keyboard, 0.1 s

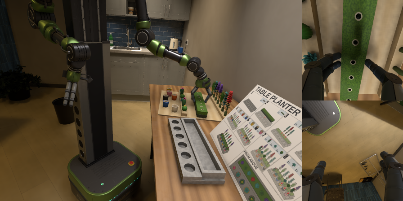R -369 334 722, -18 93 -31, 40 -22 -89, 126, tips 0 -75 146, 12 74 147, -12 74 147. L 339 403 983, 0 100 0, 99 0 -16, 56, tips 0 38 146, 12 -35 147, -12 -35 147. Base. Camera 453, 3 40 92, 100 -6 0

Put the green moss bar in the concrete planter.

L> x18 thumb 0 -2 0 index 0 1 0 middle 0 1 0
